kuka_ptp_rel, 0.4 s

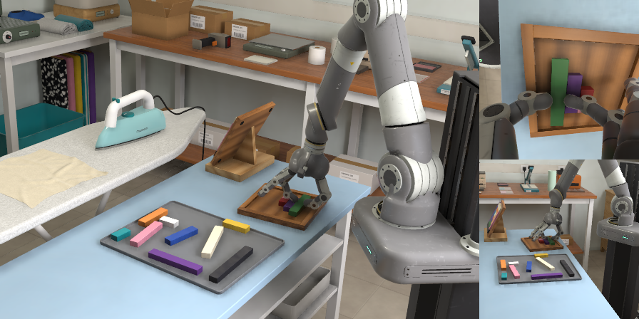R joints 65 20 -6 134 15 24 -65, 221 -374 811, 13 -7 -99, 84 -52 14, 17, tips 0 -22 158, 30 111 167, 0 18 160, -30 111 168. Torso joints 686. Base. Camera 654 1381 1698, -13 -91 -39, -99 12 5

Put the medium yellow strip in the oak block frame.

GRIP(25.0)
SET_thumb({thumb_x 0.0, thumb_y -2.2, thumb_z 0.0})
SET_index({index_x 0.0, index_y 8.6, index_z -5.4})
SET_middle({middle_x 0.0, middle_y 5.9, middle_z 0.0})
SET_ring({ring_x 0.0, ring_y 9.2, ring_z -6.1})
